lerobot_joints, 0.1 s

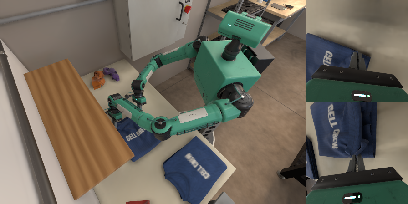R joints 48 26 -61 100 67 -76 27, 551 2 845, 1 48 -88, 55 -74 -40, 5. L joints 77 8 -94 58 58 -93 85, 738 102 846, 16 43 -89, 56 -78 -28, 4. Torso joints 643. Base. Camera 593 582 1776, -13 -57 -81, -99 16 5
{"right_j1.pos": 48.3, "right_j2.pos": 25.7, "right_j3.pos": -61.4, "right_j4.pos": 99.8, "right_j5.pos": 67.3, "right_j6.pos": -76.2, "right_j7.pos": 27.5, "right_grip.pos": 5, "left_j1.pos": 76.8, "left_j2.pos": 7.6, "left_j3.pos": -93.8, "left_j4.pos": 57.6, "left_j5.pos": 58.5, "left_j6.pos": -92.9, "left_j7.pos": 85.5, "left_grip.pos": 4, "t1.pos": 643.4, "forward.pos": 0.0, "left.pos": 0.0, "turn_left.pos": 0.0}

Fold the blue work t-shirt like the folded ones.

{"right_j1.pos": 48.1, "right_j2.pos": 25.8, "right_j3.pos": -61.6, "right_j4.pos": 99.3, "right_j5.pos": 67.2, "right_j6.pos": -76.0, "right_j7.pos": 27.0, "right_grip.pos": 6, "left_j1.pos": 76.3, "left_j2.pos": 6.9, "left_j3.pos": -93.7, "left_j4.pos": 56.1, "left_j5.pos": 58.6, "left_j6.pos": -92.7, "left_j7.pos": 84.6, "left_grip.pos": 0, "t1.pos": 643.5, "forward.pos": -0.1, "left.pos": 0.1, "turn_left.pos": 0.0}
